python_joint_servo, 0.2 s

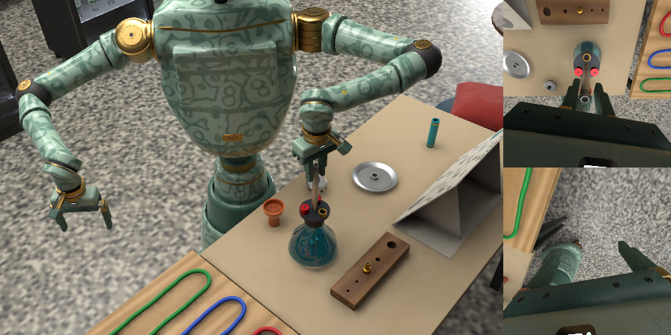R joints 51 68 -59 105 104 -101 64, 415 -390 213, 0 0 -100, 0 -100 0, 110. L joints 99 54 -100 125 121 -101 133, 374 217 317, -1 0 -100, 51 -86 -1, 28. Torso joints 387. Base. Camera 1341 94 1213, -75 -3 -67, 1 100 -6
right.servo_j([0.887, 1.191, -1.025, 1.829, 1.815, -1.764, 1.123])
right.gripper.move(0.110)
left.servo_j([1.734, 0.946, -1.740, 2.190, 2.103, -1.765, 2.321])
left.gripper.move(0.028)
torso.move(0.387)
base.move(0.000, 0.000, 0.000)

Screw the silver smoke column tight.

right.servo_j([0.887, 1.190, -1.025, 1.828, 1.815, -1.764, 1.123])
left.servo_j([1.769, 0.944, -1.780, 2.190, 2.102, -1.733, 2.593])
